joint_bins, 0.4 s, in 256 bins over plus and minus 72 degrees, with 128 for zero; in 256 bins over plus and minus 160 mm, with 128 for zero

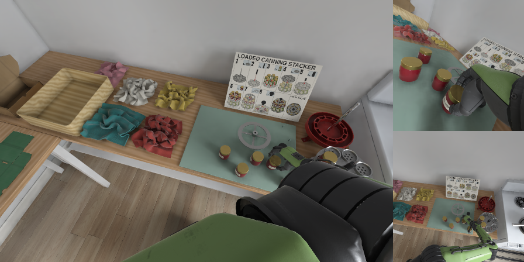R joints -41 52 74 21 59, 261 -493 63, 25 12 -96, 97 -5 25, 45, tips 15 15 124, 24 76 125, 6 75 125, -10 41 58. Torso joints 880. Base. Head -25 57. Camera 113 -30 822, 49 -23 -84, -42 -91 0

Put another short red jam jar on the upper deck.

120 146 124 148 133 82 128 128 128 128 128 128 128 128 129 128 129 127 128 128 128 128 128 128
